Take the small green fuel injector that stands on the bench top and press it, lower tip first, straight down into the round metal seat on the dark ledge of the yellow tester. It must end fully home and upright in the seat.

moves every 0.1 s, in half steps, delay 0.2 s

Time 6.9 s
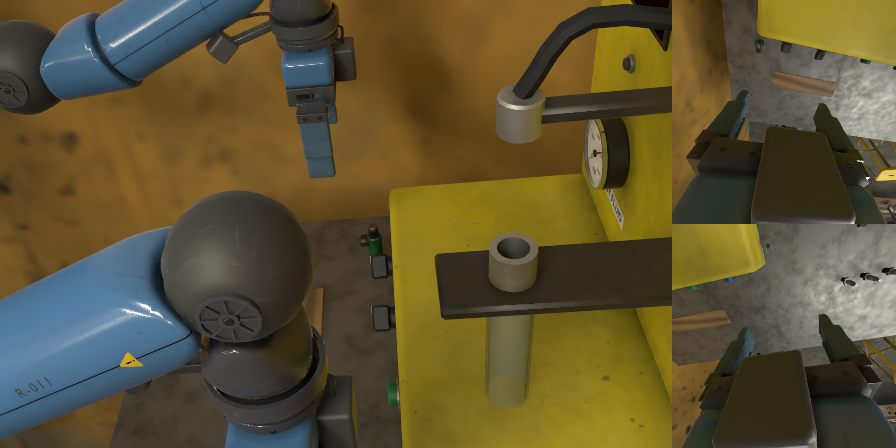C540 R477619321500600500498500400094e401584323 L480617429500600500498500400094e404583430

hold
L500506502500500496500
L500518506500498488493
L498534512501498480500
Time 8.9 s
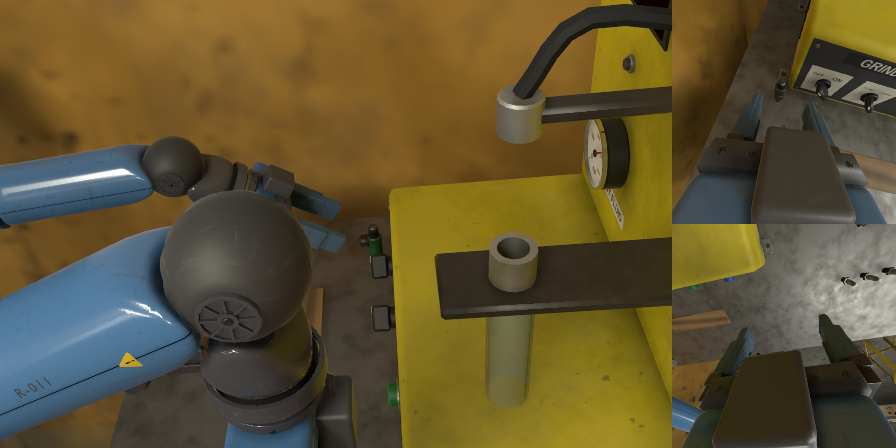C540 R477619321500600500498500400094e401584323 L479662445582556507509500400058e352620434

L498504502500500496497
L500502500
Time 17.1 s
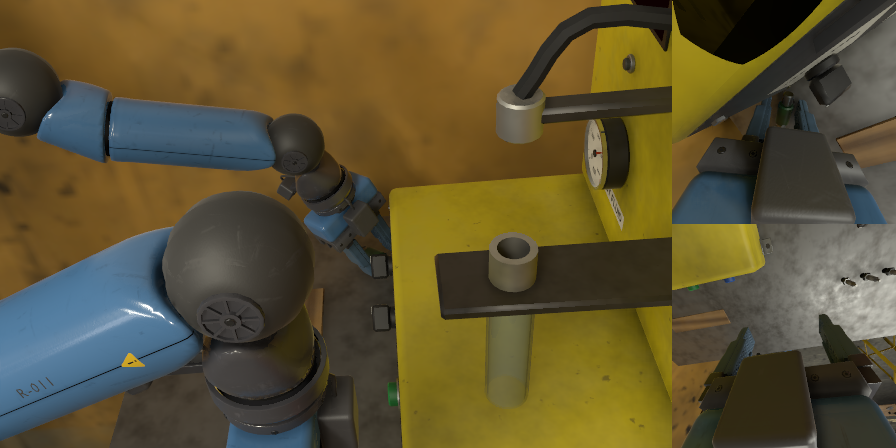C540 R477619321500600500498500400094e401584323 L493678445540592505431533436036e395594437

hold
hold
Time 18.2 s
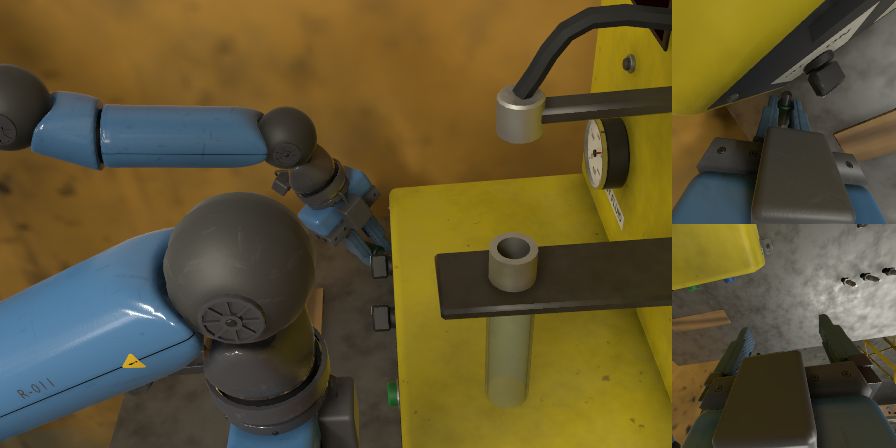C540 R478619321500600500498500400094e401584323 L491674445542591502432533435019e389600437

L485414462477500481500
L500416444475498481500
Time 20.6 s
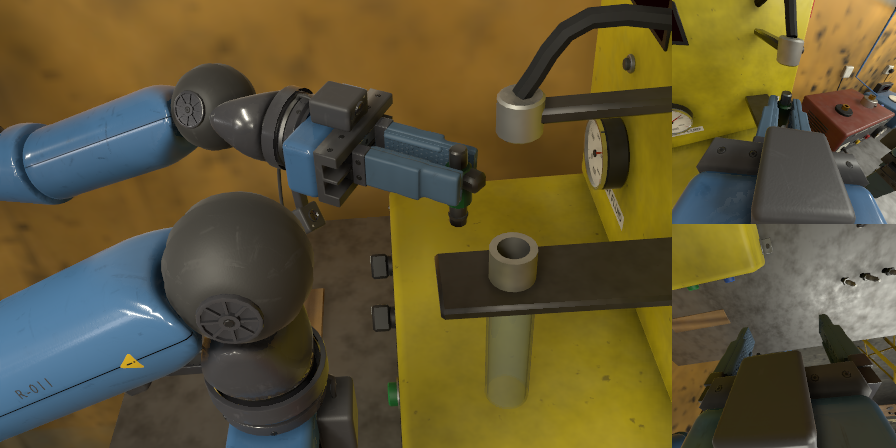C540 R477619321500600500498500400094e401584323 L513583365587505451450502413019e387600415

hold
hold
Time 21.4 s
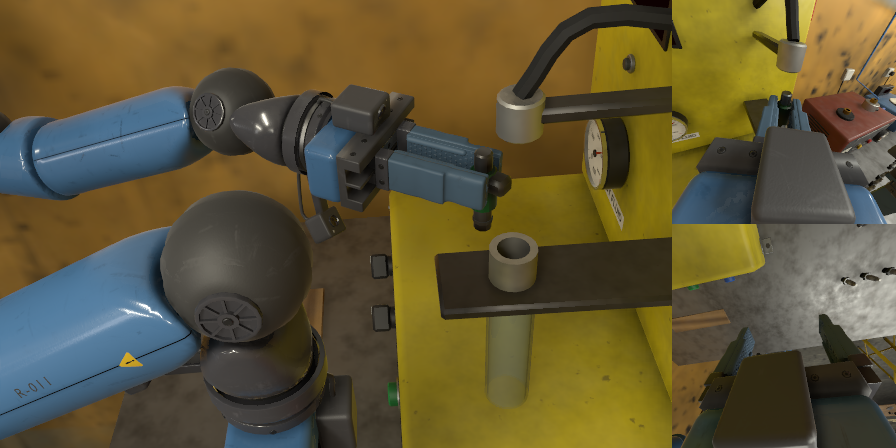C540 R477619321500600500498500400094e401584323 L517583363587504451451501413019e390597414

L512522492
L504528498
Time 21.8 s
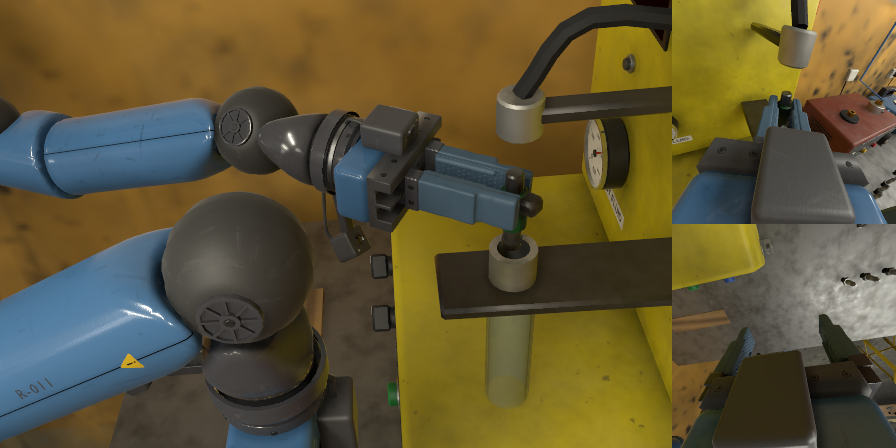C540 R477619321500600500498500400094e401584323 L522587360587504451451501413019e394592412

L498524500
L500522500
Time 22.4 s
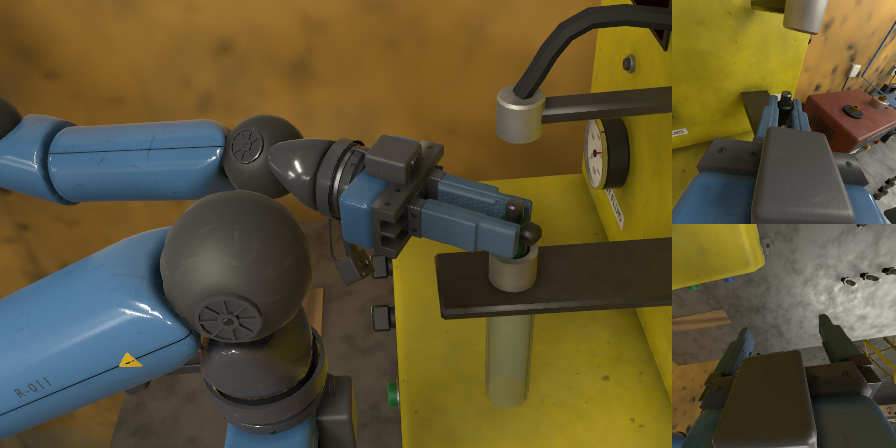C540 R477619321500600500498500400094e401584323 L522593360587504451451501413019e394592412

L500528498
L500530498
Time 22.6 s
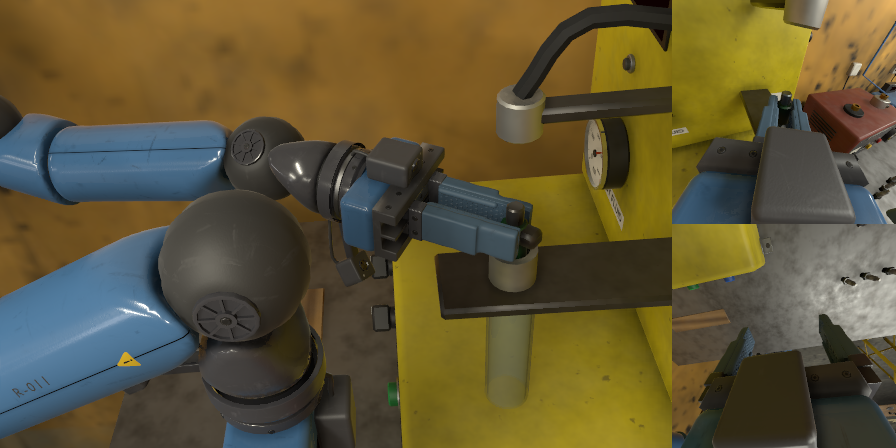C540 R477619321500600500498500400094e401584323 L522594360587505451451501413019e394592412

hold
hold
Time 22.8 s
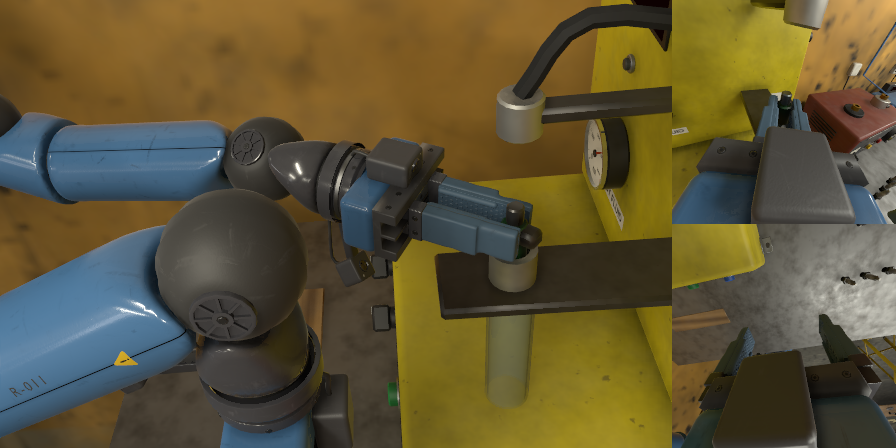C540 R477618321500600500498500400094e401584323 L522594360587505451451501413019e395592412

L500522500
L498512500502502504500
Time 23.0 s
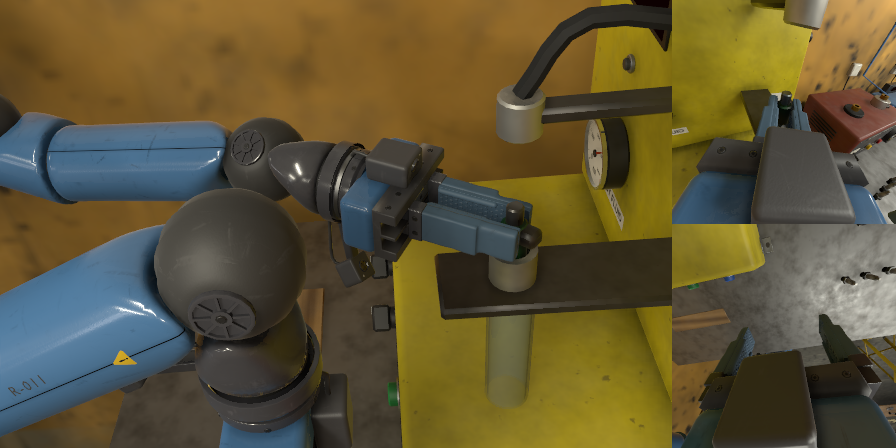C540 R477618321500600500498500400094e401584323 L522594360587504451451501413019e395592412

L498504500500502502500
L496498500500500500500
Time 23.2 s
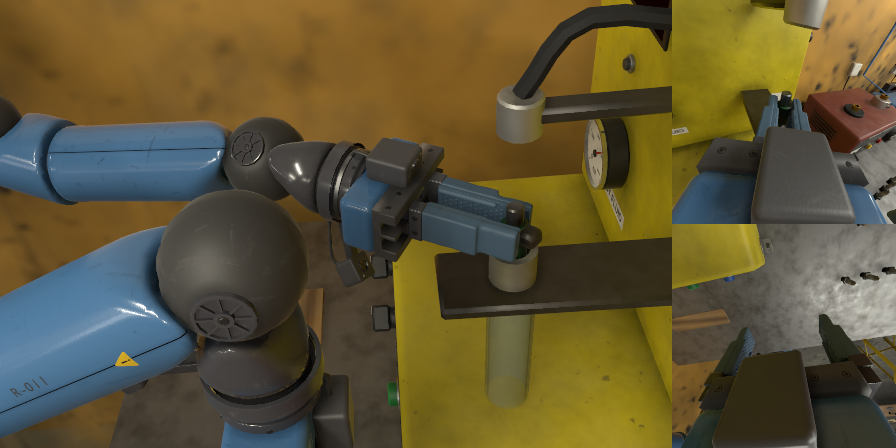C540 R477619321500600500498500400094e401584323 L522594360587505451451501413019e395592412

L496496500
hold
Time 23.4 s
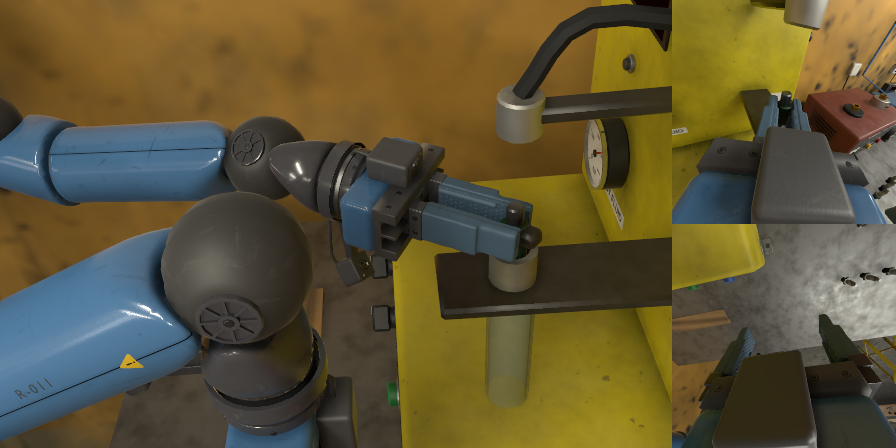C540 R477619321500600500498500400094e401584323 L522594360587505451451501413019e394592412

hold
L496496500498500500537
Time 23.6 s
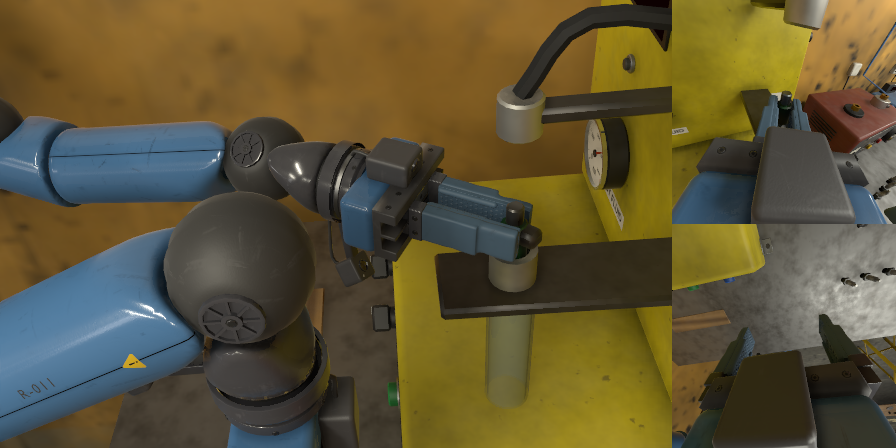C540 R478619321500600500498500400094e401584323 L522594360587505451451501413019e394593412

hold
hold
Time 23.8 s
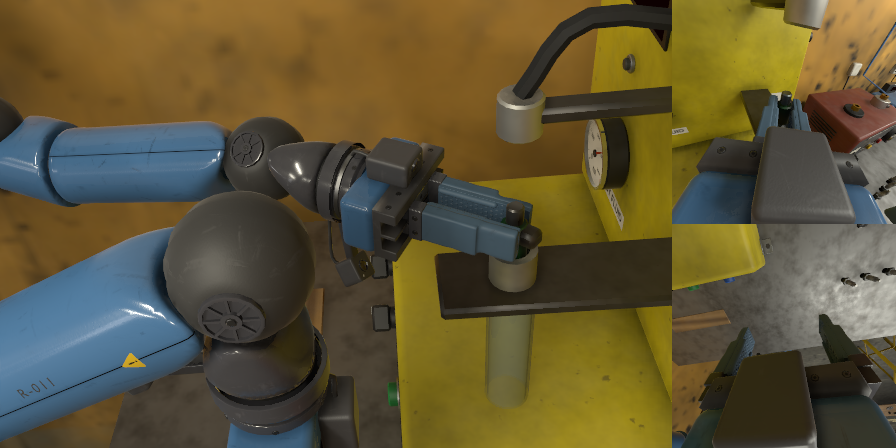C540 R478619321500600500498500400094e401584323 L522594360587505451451501413019e394593412

hold
hold
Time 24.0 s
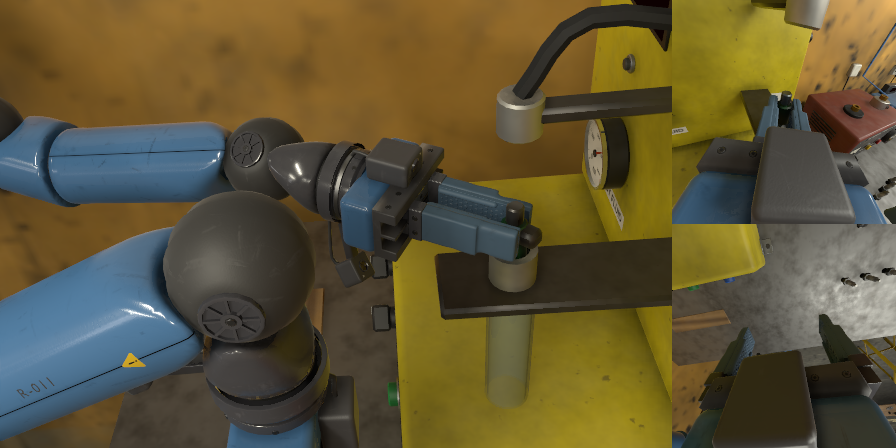C540 R478619321500600500498500400094e401584323 L522594360587504451451500413019e394593412

hold
hold
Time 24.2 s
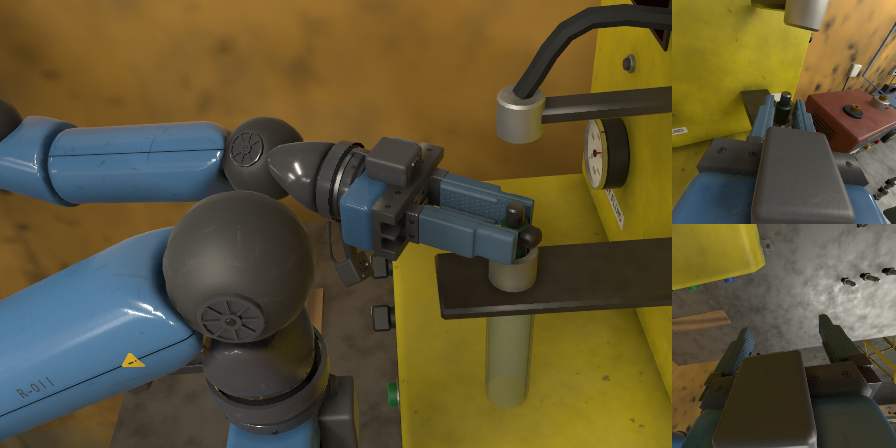C540 R477619321500600500498500400094e401584323 L522594360587504451451500413043e394593412

hold
L500500502
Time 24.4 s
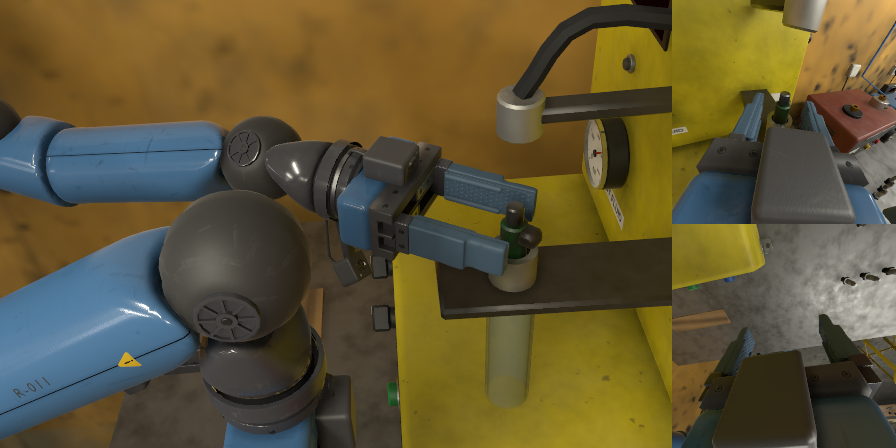C540 R477619321500600500498500400094e401584323 L521593360587504451451500413056e394593412

L486498510
L467496517
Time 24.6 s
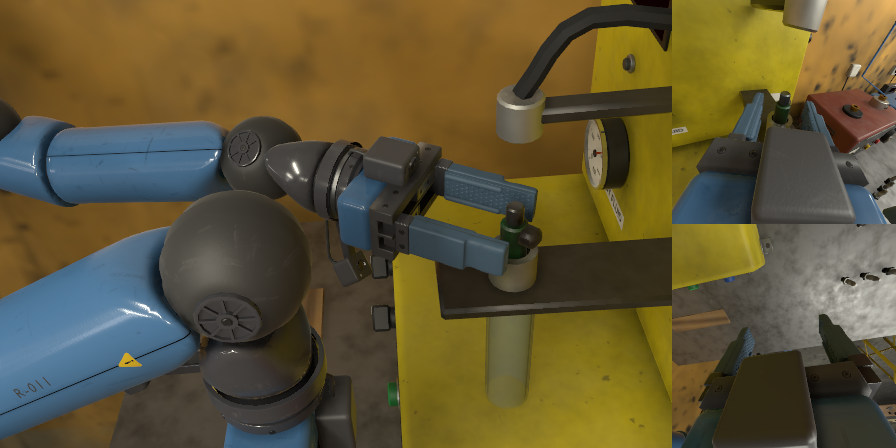C540 R477619321500600500498500400094e401584323 L521594360587504451451500413056e394593412

L449492529
L435484538
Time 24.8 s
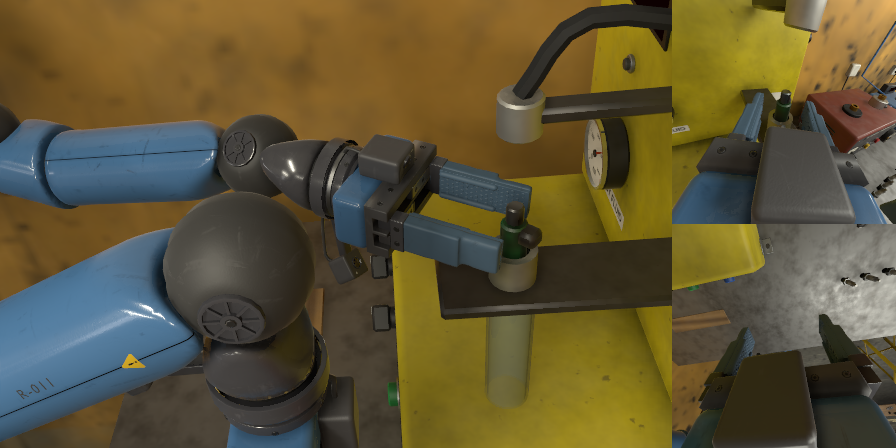C540 R478619321500600500498500400094e401584323 L519594362587504451451500413056e392594413

L431480540
L435480536
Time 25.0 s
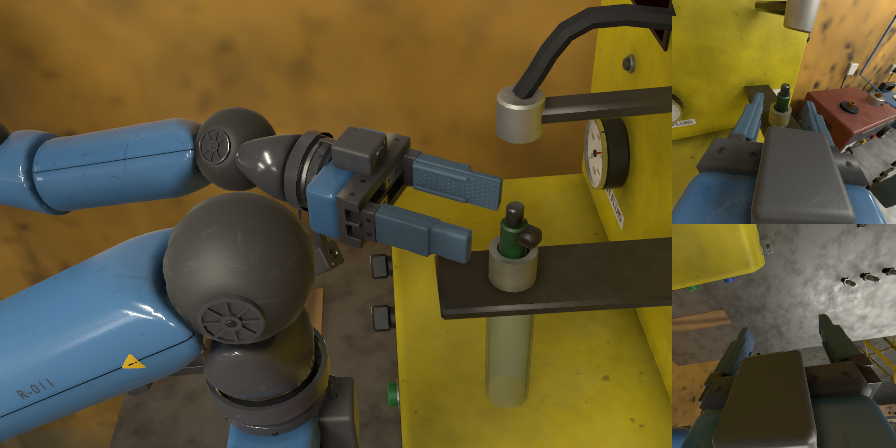C540 R477619321500600500498500400094e401584323 L513592365587505451451500413056e387599415

L451484525
L472490515
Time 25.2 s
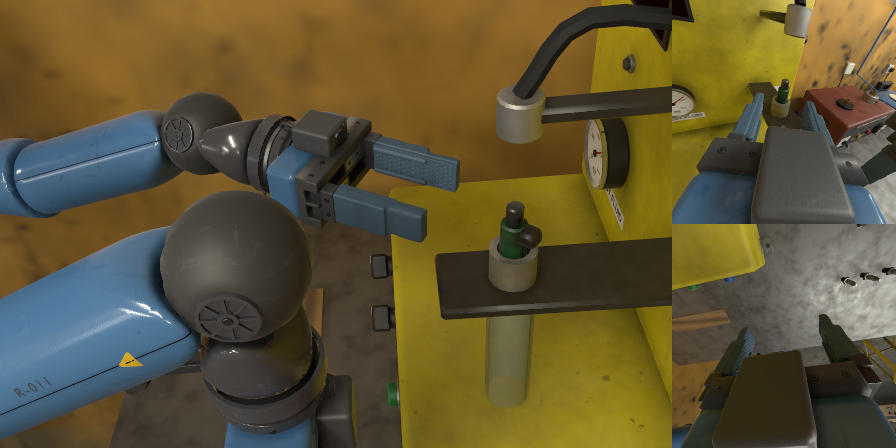C540 R477619321500600500498500400094e401584323 L505590370587505451451500413056e381605418

L488494508
hold
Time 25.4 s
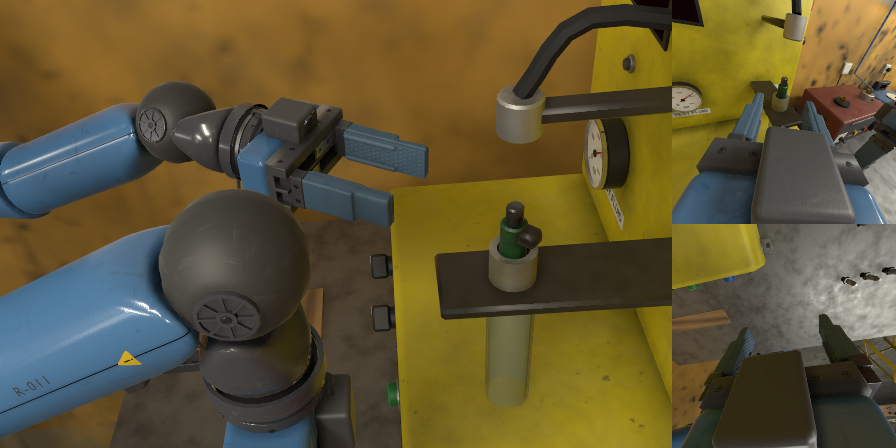C540 R477619321500600500498500400094e401584323 L501589372587504451451500413056e376609420

hold
hold
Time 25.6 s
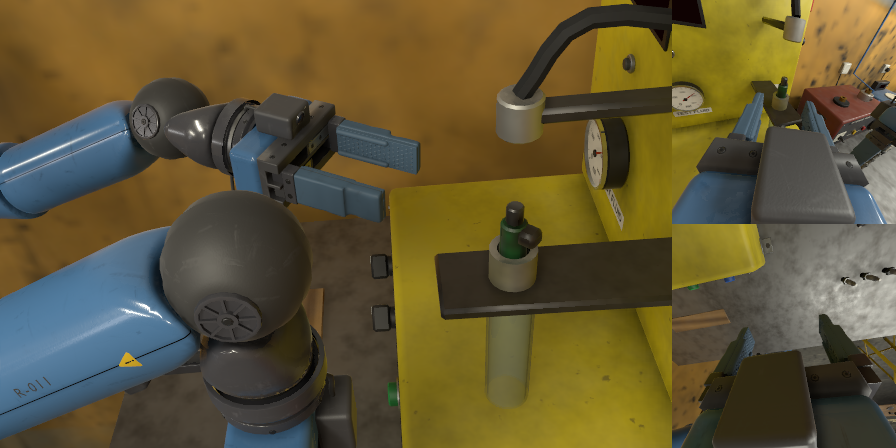C540 R477619321500600500498500400094e401584323 L500588373587504451451500413056e375610420

hold
hold
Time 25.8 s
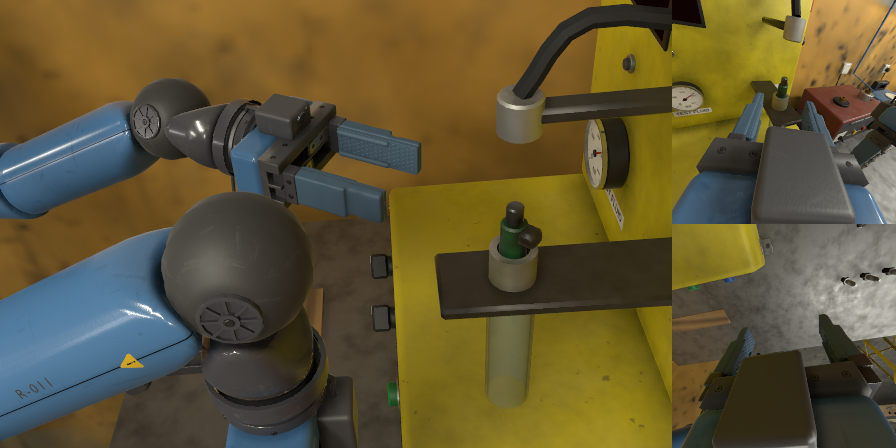C540 R477619321500600500498500400094e401584323 L500588373587504451451500413056e375610420

hold
L498498500
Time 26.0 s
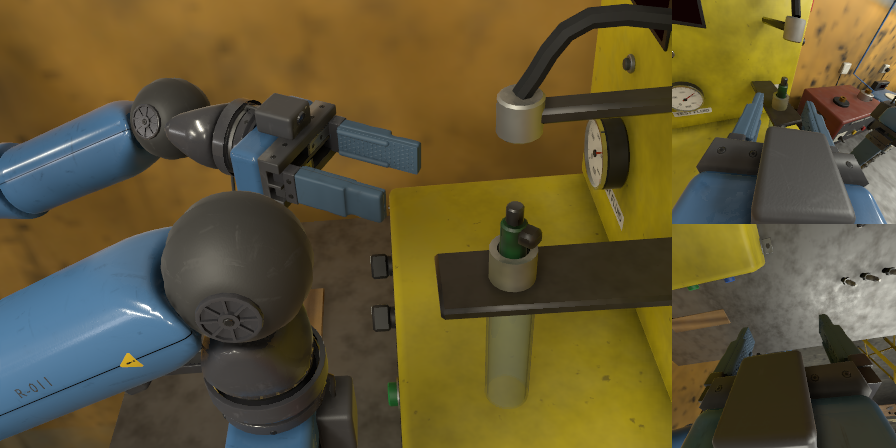C540 R477619321500600500498500400094e401584323 L500588373587504451451500413056e375610420

hold
hold
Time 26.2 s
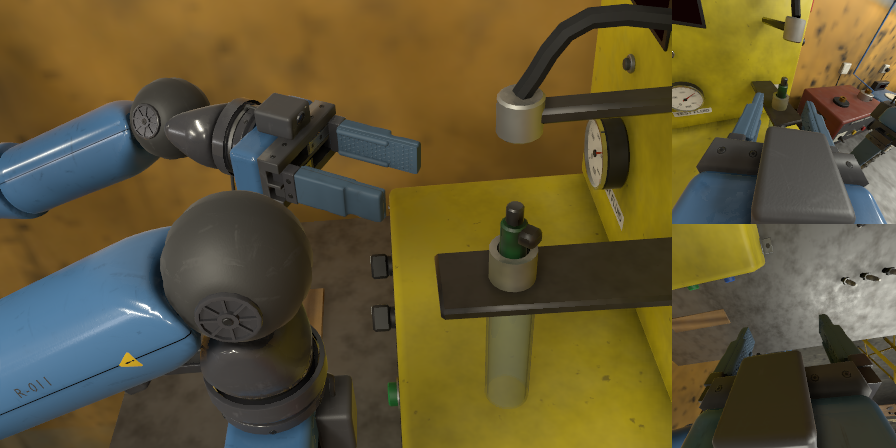C540 R477619321500600500498500400094e401584323 L500588373587504451451500413056e375610420

hold
hold
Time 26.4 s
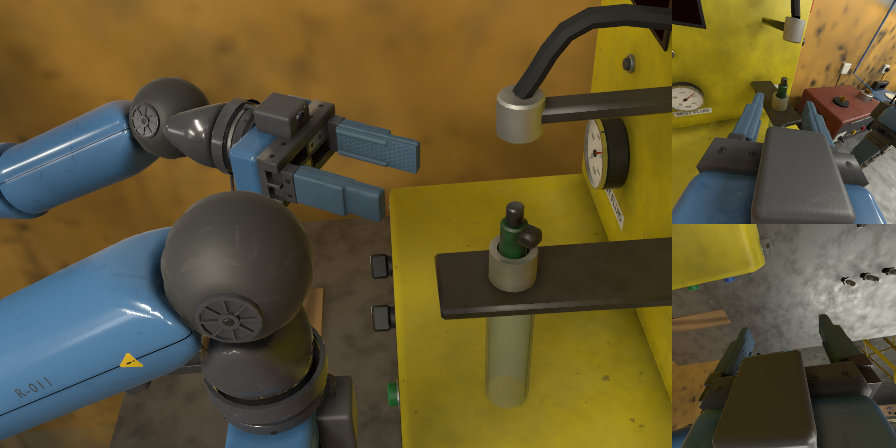C540 R477619321500600500498500400094e401584323 L500588373587504451451500413056e375610420

done
